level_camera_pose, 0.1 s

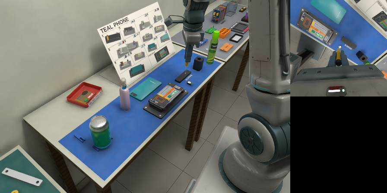R 169 479 770, 0 100 -1, -1 1 100, 14. Base. Camera 1359, 0 67 75, 100 0 0
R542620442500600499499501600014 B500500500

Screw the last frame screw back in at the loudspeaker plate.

R541620437500600500458500591000
